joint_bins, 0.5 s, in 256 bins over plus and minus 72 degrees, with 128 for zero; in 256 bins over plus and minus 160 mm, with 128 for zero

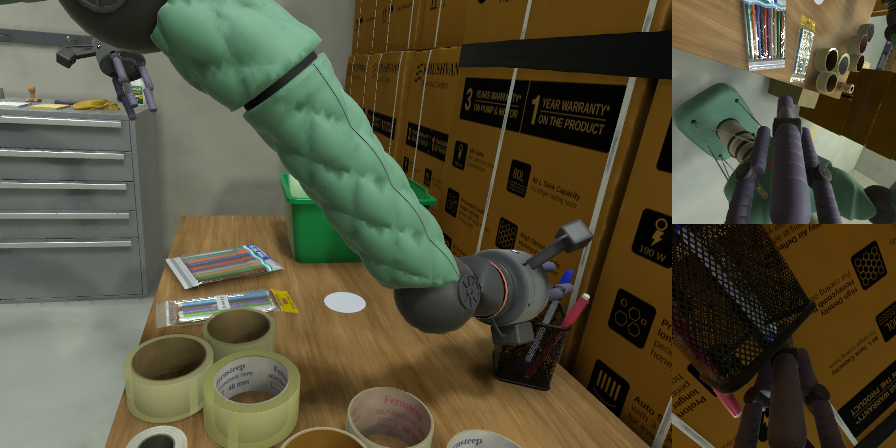R joints 58 44 28 52 124 44 26, 587 -765 125, 92 -33 -20, 34 94 1, 26. L joints -10 25 20 86 25 57 3, 512 -34 277, -16 -63 -76, 17 -77 61, 34. Torso joints 203. Camera -6 -790 361, 81 49 -32, 53 -84 7

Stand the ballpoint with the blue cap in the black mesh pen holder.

128 106 137 145 138 127 125 151 128 128 128 128 128 128 128 84 128
